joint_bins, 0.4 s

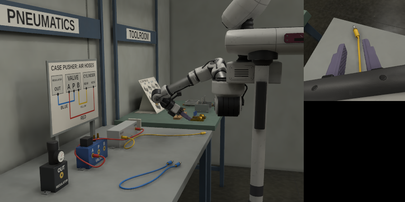R joints 82 114 -116 99 -91 111 154, 497 -426 106, -67 -43 -60, -54 84 -1, 30. Torso joints 628. Base. Camera 131 1395 468, 30 -94 -14, -95 -30 -1

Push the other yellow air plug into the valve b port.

129 127 126 129 127 126 129 70 128 128 128 128
